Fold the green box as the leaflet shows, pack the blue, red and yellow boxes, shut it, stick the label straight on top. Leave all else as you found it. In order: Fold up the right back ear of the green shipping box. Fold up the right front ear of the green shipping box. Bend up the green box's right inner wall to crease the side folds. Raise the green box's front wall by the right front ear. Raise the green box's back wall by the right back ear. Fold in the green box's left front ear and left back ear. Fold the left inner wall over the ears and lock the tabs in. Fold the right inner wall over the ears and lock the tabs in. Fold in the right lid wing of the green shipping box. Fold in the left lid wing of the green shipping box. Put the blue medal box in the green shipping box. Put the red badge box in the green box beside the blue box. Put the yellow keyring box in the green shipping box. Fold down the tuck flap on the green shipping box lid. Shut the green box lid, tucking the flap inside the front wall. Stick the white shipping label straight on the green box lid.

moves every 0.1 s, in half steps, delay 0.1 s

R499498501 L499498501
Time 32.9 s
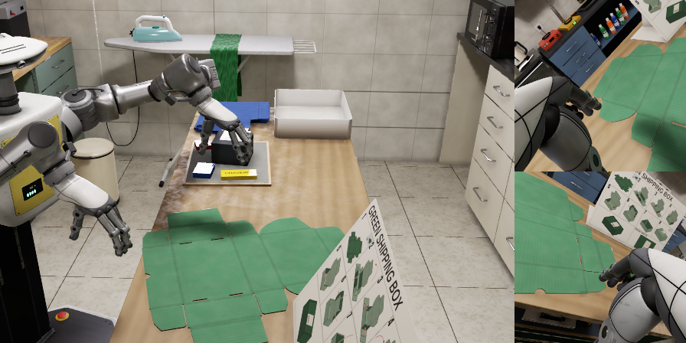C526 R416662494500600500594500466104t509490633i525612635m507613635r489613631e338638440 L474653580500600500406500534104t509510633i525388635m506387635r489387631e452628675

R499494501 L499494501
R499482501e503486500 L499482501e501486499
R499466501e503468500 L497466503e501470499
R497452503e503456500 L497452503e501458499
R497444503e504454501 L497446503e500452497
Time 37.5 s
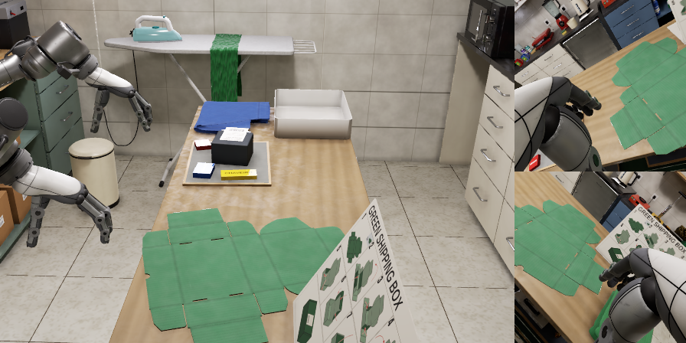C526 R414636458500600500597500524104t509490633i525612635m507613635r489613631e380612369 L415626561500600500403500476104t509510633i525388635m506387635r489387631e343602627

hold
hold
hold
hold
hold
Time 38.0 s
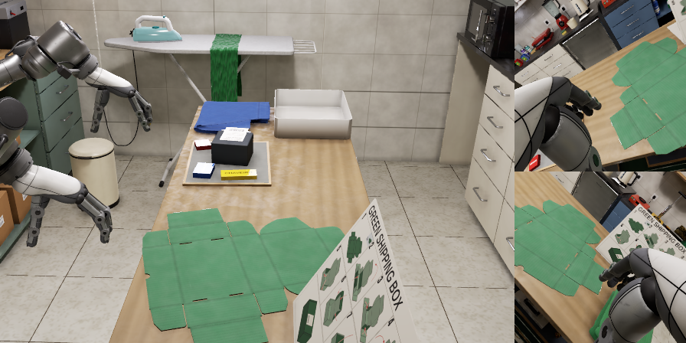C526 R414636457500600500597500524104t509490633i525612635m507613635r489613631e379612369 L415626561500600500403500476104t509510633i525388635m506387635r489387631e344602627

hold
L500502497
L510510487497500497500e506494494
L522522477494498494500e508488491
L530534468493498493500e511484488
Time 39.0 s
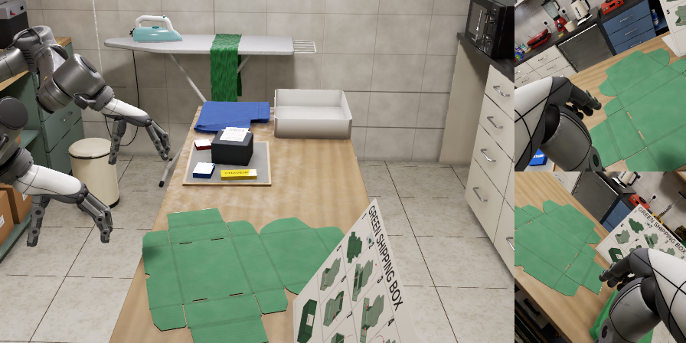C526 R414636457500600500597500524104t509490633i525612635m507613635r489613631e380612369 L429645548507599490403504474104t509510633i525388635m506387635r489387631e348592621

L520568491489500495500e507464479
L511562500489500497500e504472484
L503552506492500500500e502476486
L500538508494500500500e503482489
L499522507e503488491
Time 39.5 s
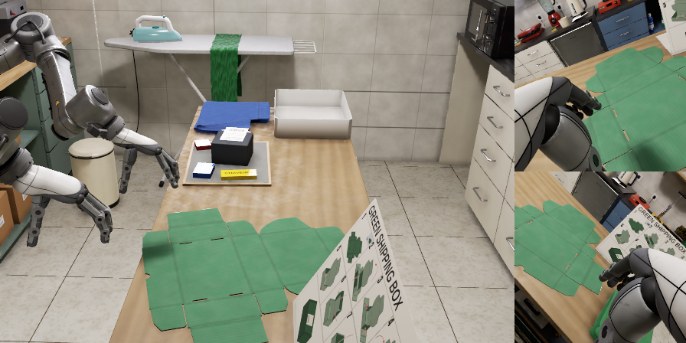C526 R414636457500600500597500524104t509490633i525612635m507613635r489613631e380612369 L432660547508598482404503474104t509510633i525388635m506387635r489387631e349584616

L499510504497500500500e503498497
Le501500499
hold
hold
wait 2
L496498502
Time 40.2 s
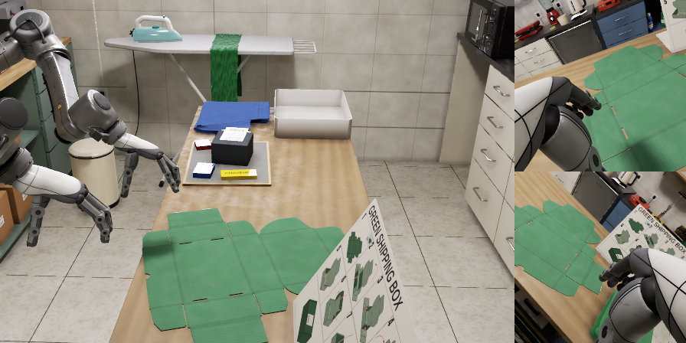C526 R414636457500600500597500524104t509490633i525612635m507613635r489613631e380612369 L432662547508598481403503474104t509510633i525388635m506387635r489387631e349584616

L494496503
hold
hold
L497498500
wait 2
R494500503501500501500
R488504510506498506500
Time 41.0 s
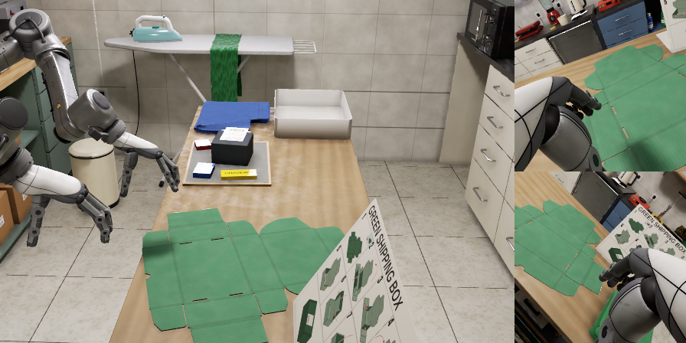C526 R414636457500600500597500524104t509490633i525612635m507613635r489613631e380612369 L432661547508598481403503474104t509510633i525388635m506387635r489387631e348583616

R479508519510498512500e501502501
R472510526516496521500e500504500
R464512535521496528500e503512500
R456512544528498535500e503514503
R449506551532500542500e503516500
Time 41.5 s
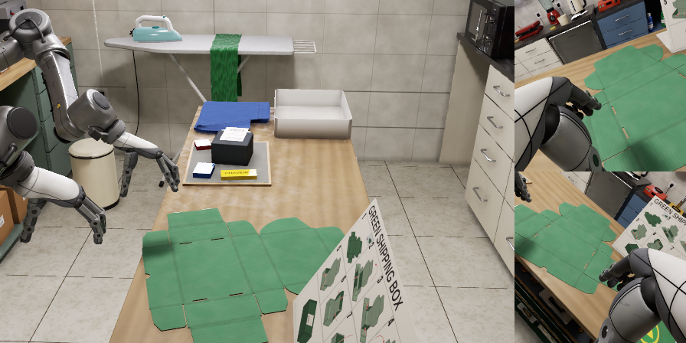C526 R407639465482597513595514527104t509490633i525612635m507613635r489613631e380614369 L432661547508598481404503474104t509510633i525388635m506387635r489387631e348583616

R443496557538502550500e501516499
R443482559542506557500e500516497
R448466561548512565500e499522499
R461450562551520574500e498526496
R480434558553528581500e497526497
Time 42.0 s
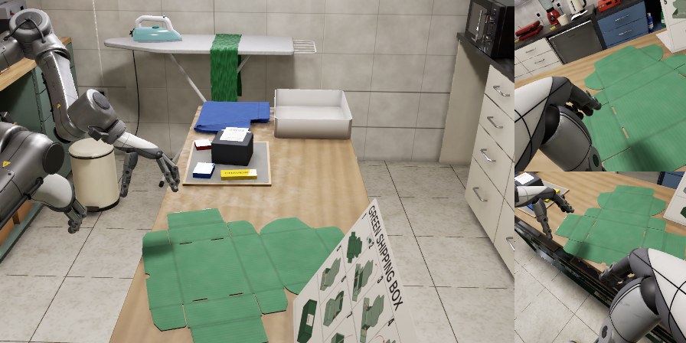C526 R392634481442566548581547534104t509490633i525612635m507613635r489613631e379618368 L432661547508598481404503474104t509510633i525388635m506387635r489387631e348583616

R507422554552534588500e500526497
R541416544553540595500e498526496
R583418532552550602500e496530496
R622432514548556606500e496528496
R658458493545562612500e497530497
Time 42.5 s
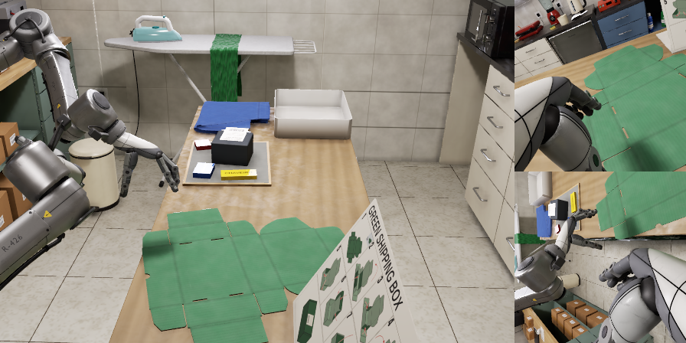C526 R404610494448481583538582543104t509490633i525612635m507613635r489613631e378623367 L432661547508598481404503474104t509510633i525388635m506387635r489387631e349583616

R686486473542566615500e499532499
R698510454540566615500e497530500
R698520443538564611500e504520507
R685524439539562607500e516508515
R665532439539556604500e522508521
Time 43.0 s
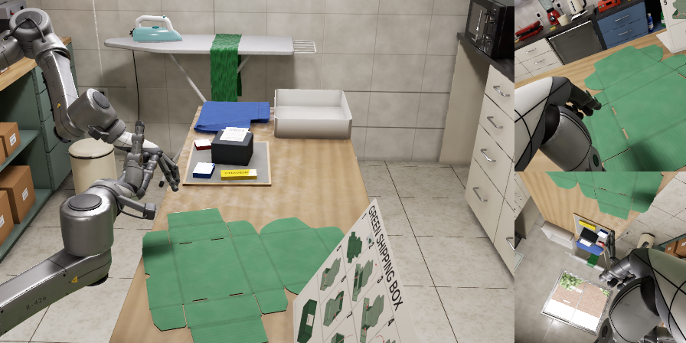C526 R457607483541442570485572568104t509490633i525612635m507613635r489613631e379628368 L432661547508598481404503474104t509510633i525388635m506387635r489387631e349583616

R644544444538550602500e522504524
R622558447538546599500e526498525
R596578454535542597500
R567590464532538594500
R543594472529534591500e525498526
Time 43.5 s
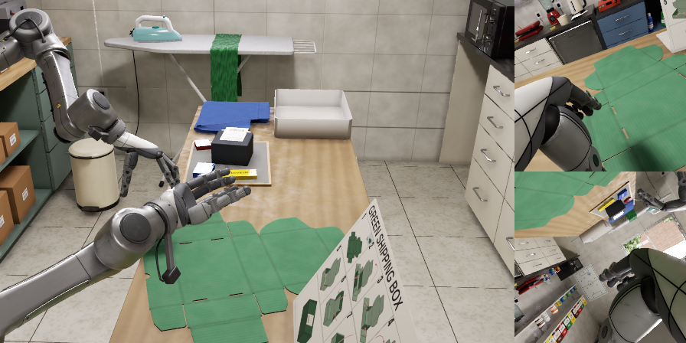C526 R493625466596492527476522594104t509490633i525612635m506613635r489613631e384628374 L432661547508598481404503474104t509510633i525388635m506387635r489387631e348583616

R521592484526528586500e519498524
R503588494522522579500e519496524
R486578503519518573500
R476570508514516566500
R471552511513514556500
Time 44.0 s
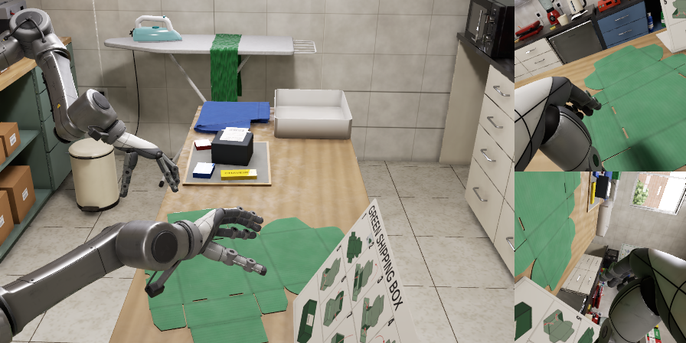C526 R496652463582556512494488599104t509490633i525612635m507613635r489613631e388626378 L432661547508598481404503474104t509510633i525388635m506387635r489387631e348583616

R471542511510510548500
R472532512509508539500
R475524512506506531500
R480516509505504521500
R487506505502500513500
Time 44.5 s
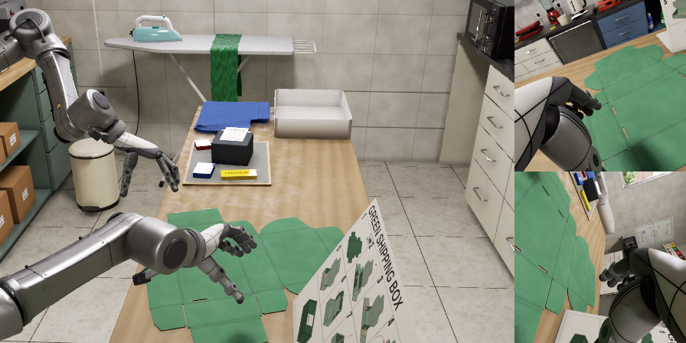C526 R488663466557581512508480598104t509490633i525612635m506613635r489613631e390626381 L432661547508598481404503474104t509510633i525388635m506387635r489387631e348583616

hold
hold
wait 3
R496496502
hold
R496496502
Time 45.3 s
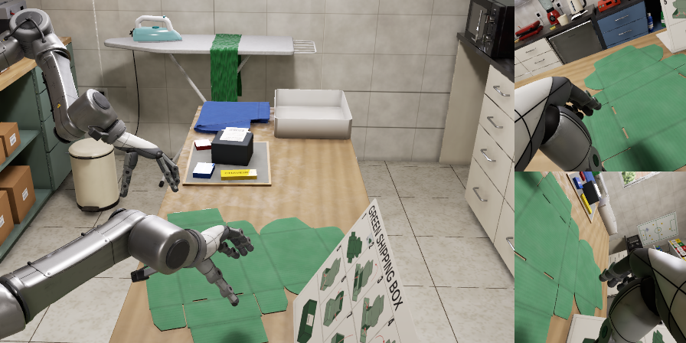C526 R487664466554583513509479597104t509490633i525612635m506613635r489613631e390626381 L432661547508598481404503474104t509510633i525388635m506387635r489387631e348583616

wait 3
Ri499500500m500493500r500498500
Ri496500500m499472494r499479500
Ri493500500m499446474r499445485
Ri493500499m500445451r500437458
Rm501466457r501455444
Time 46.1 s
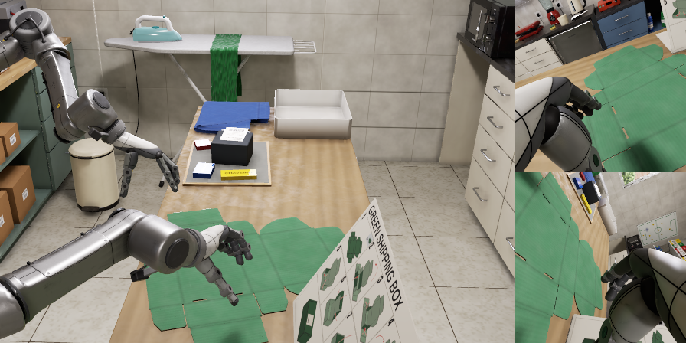C526 R487664466554583513509479597078t509490633i518611635m505559610r488559616e390626381 L432661547508598481403503474104t509510633i525388635m506387635r489387631e348583616

Rm501489476r502484457
hold
Rm500499494r501500494
R497498503t501504501i500501500r500500498 L501502499
R503506511t501507501i499498500 L529518487
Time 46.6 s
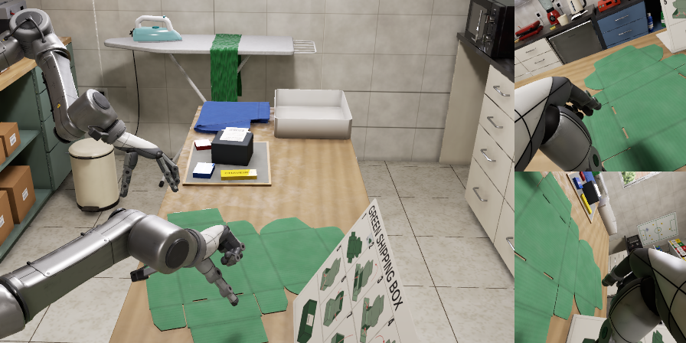C526 R487664466554583513509479597071t509491633i517608636m506547582r490543572e390626381 L432661547508598481404503474104t509510633i525388635m506387635r489387631e349583616

R509514520t502510501i500494500r500500499 L559538473
R515520525t502510500i500491500 L575550464
R513520527t502510500i500490500 L577550463
R511518527t502509497i500490496 L575548464e559546441
R509516525t502509494i500490493e516510529 L574546466500500497500e555550439
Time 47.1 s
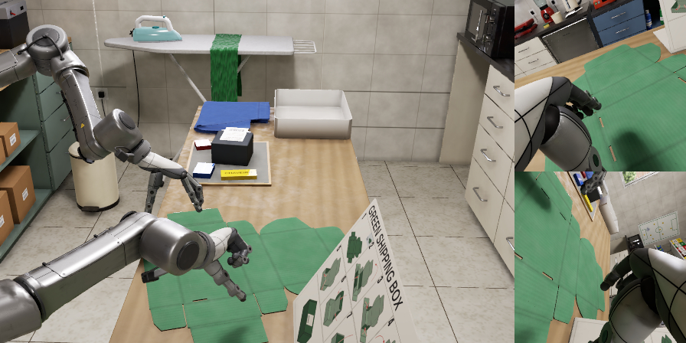C526 R491669472554583513509479597048t511507634i516594635m506547580r490543571e394629387 L451674539507598481403502474104t509510633i525388635m506387635r489387631e364593603

R509518525501502499500t503510491i500491491 L573548464e552554436
R511516527t503510490i500491491 L571550466e549558434
R512520525t501504495i500496495 L563560472e544564437
R511518527499500499500t501502497i500496497 L552568477500500497500e534570447
R509518525t500501499 L528562488e523564464
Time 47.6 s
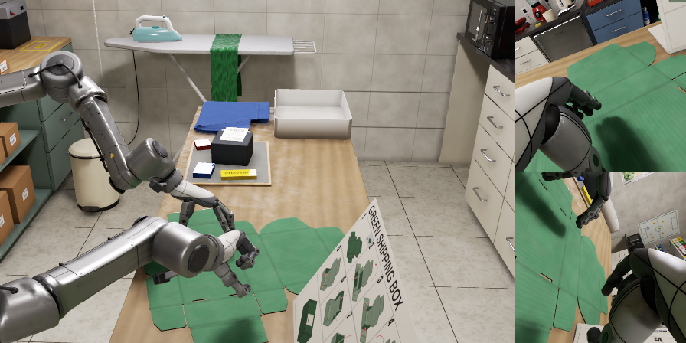C526 R495675478554583513510479597031t514518623i517583624m506547580r490543571e398632393 L469689530507598481403502475104t509510633i525388635m506387635r489387631e375607587

R509516525 L508548497e511548483
R509518525t500502500 L497534500e504532493
R509516525t500503501i501495499m500500499r500500499 L496524502
R506512517t500501500i500499500m501500500r499500500 L496524502
Rt500501500i500498500m500500499
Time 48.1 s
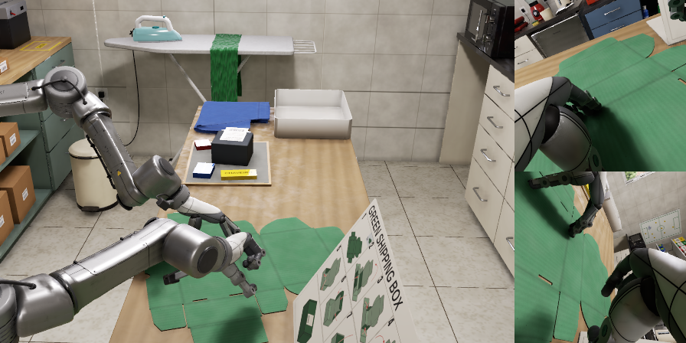C526 R498679484555583512510479597025t515521623i517578623m507547580r489543571e401635400 L470695529508598481403503474104t509511633i525388635m507388635r489387631e376613585

Ri499503501m500500501
hold
Ri500502500r501500500 Lm499499501
Lt500499500
R500500503m500500499
R502500504 Lt500498501m499498501
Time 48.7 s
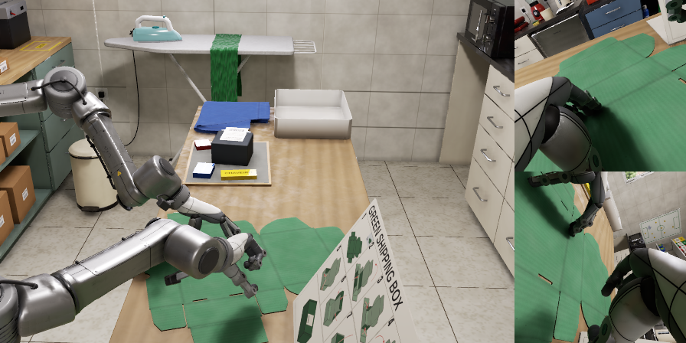C526 R498679484555583512510479597027t515521622i517581623m507547581r489543571e401635400 L471695530508598481403503474104t509511633i525388635m507388635r489387631e376613585

hold
hold
hold
R505504515 L496524513t500498501m498497501
R511508532 L495524526
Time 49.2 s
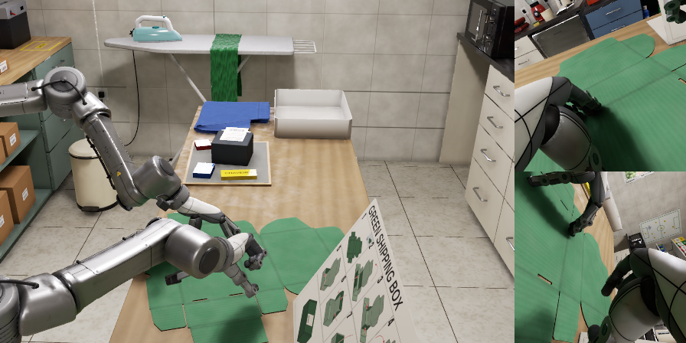C526 R498679484555583512510479597027t515521622i517581623m507547580r490543571e401636402 L471695530509598481403504474104t509511633i525388635m507388635r489387631e376613585

R514510541 L495524537t500497501
R514508541 L495524543
R512510539 L494524541
R511510538 L494524538m496497500
R512512536 L495524540m495497500
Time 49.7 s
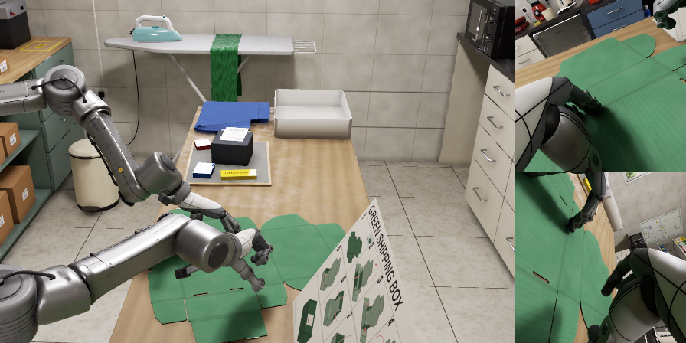C526 R502682494554583512510479597027t515521622i517581623m507547580r490543571e405638412 L470695536509598481403504475104t509510633i525388635m508388636r489387631e374613590

R512514536 L494524541e492510517
R511520532 L494524541t500497501m495497500
R509526528 L494524541m495497500
R506532520 L494524541m495497500
R503534514 L495524537
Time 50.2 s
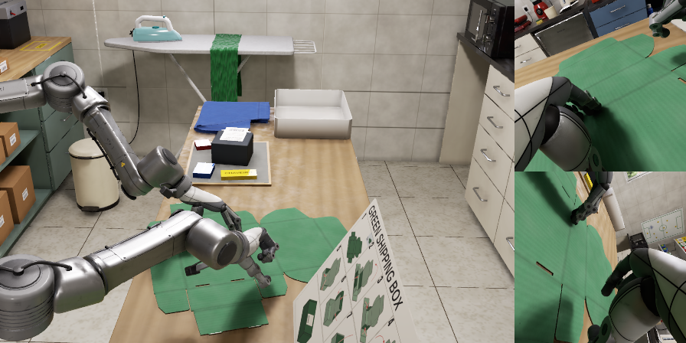C526 R505688502554583513509479597027t515521622i517581623m507547580r490543571e406641422 L470695544509598481403503475104t509510633i525388635m507387635r489387631e372612595

R502522507 L495524528
hold
hold
hold
R501514499 L497524503m495498500
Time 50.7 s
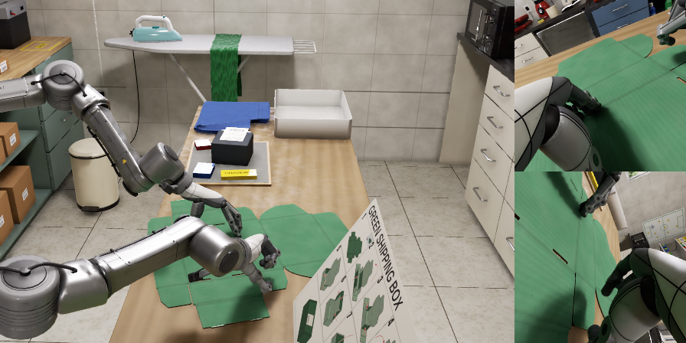C526 R506692503555583512510479597027t515521622i517581623m507547580r490543571e406643423 L470695548508598481403503475104t509510633i525388635m506387635r489387631e371612596

R506528497500498500500 L499522499
R504528501
R499518507 Lm497498500
R495508511
R493504516 Lt501496501m498498500
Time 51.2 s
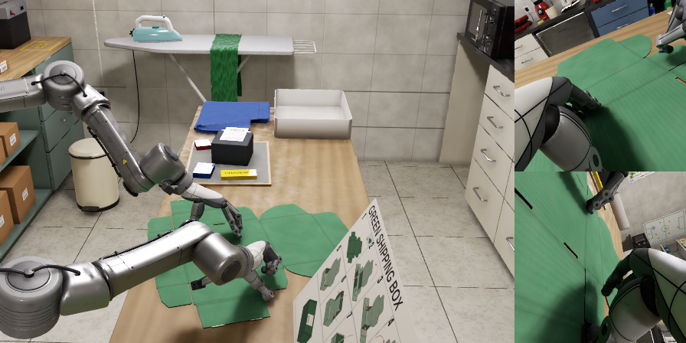C526 R507696503555583513509479597027t515521622i517581623m507547580r490543571e406646426 L470695547508598481403504475104t509511633i525388635m505387635r489387631e372612596

R492504520
R493504519 Lm499499500
Rt500501500
R495504509t501503500e500500508 Lm500499500
R494496506506500500500t501504499e501500501
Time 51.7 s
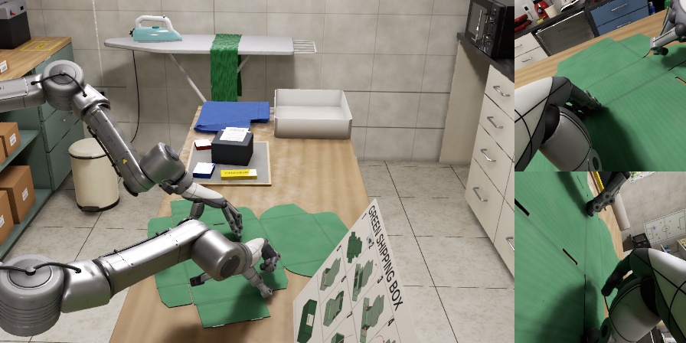C526 R506696505555583513509479597030t514517622i517581623m507547580r490543571e406645427 L470695547508598481403503475104t509511633i525388635m505387635r489387631e372612595

R496488504508500500500t501505499e498502496 Lm500499501
R496480504511500500500t501507499e498502493 Lm500499501
R494476506514500500500 Lt501495502
R493470507517500500500t502509499 Lm501499501
R492468512514500500500
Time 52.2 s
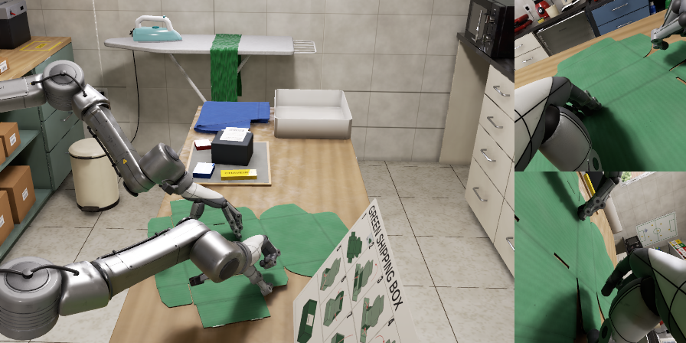C526 R506692506555581520508471595031t514516623i517581623m507547580r490543571e405645423 L470695548508598482403503474104t509511633i525388635m505387635r489387631e372612596

R491466519508500500500t502510498
R489466529t502510498 Lt501494502m501499501
R487466537t502511498
R486472544t502512498
R483480553499500501500t502512498 Lm502499501
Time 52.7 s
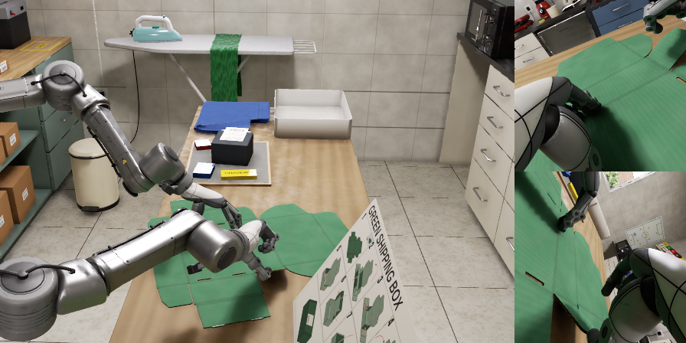C526 R505682510556579524508466594030t514518622i517581623m507547580r490543571e406642423 L470695548509598482403504474104t509510633i525388635m506387635r489387631e372612596

R482490557493500502500t502512499
R482504560486500503500e510478548 Lm502500500
R484512557483500503500t500502502e508480555
R494520547486502503500t499496503
R500528541492502500500t499493503 Lt501496501m501501501
